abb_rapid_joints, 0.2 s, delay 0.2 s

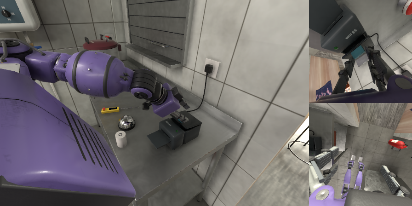R joints 147 50 -87 80 -63 97 -118, 608 10 325, 0 0 -100, 0 -100 0, 128. L joints -39 87 60 135 57 -45 24, 504 394 137, 69 -1 -72, 33 89 31, 39. Torso joints 346. Camera 172 75 490, 44 71 -56, 85 -53 0
T_ROB_R: MoveAbsJ [147.0,50.0,-87.3,80.1,-63.5,96.7,-118.1], vmax, fine, tool0;
T_ROB_R: g_MoveTo 127.9;
T_ROB_L: MoveAbsJ [-38.6,87.4,60.4,134.9,56.6,-45.3,24.4], vmax, fine, tool0;
T_ROB_L: g_MoveTo 39.1;
Set_torso [346.5];

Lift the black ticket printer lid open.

T_ROB_R: MoveAbsJ [147.0,50.0,-87.3,80.0,-63.5,96.7,-118.2], vmax, fine, tool0;
T_ROB_L: MoveAbsJ [-37.3,101.9,70.8,118.7,85.2,-62.2,10.4], vmax, fine, tool0;
T_ROB_L: g_MoveTo 30.9;
